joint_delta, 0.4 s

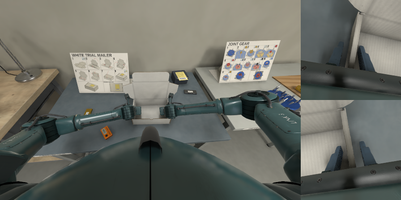R joints 66 28 -109 96 23 -70 90, 501 -123 29, 59 -12 -80, 3 -99 17, 41. L joints 46 32 -83 100 12 -71 80, 496 112 35, 61 2 -79, 3 -100 -1, 34. Torso joints 477. Base. Head 0 50. Camera 107 0 601, 64 0 -77, 0 -100 0

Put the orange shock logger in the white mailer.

R547554540571590521484528 L540515536554606435454534 B500500500
